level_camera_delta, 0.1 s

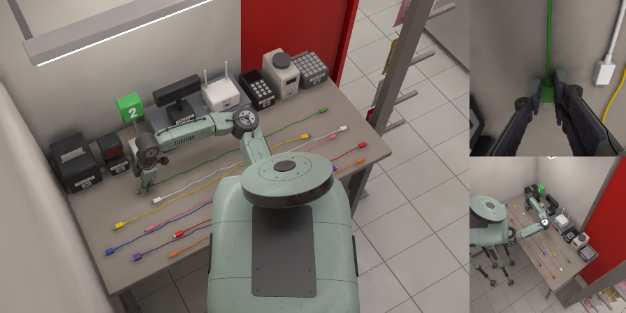R -357 1748 986, -17 98 -9, 47 0 -88, 16. Base. Camera 1771, -1 84 54, 100 1 0

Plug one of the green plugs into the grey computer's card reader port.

R499498499500500500484 B500500500
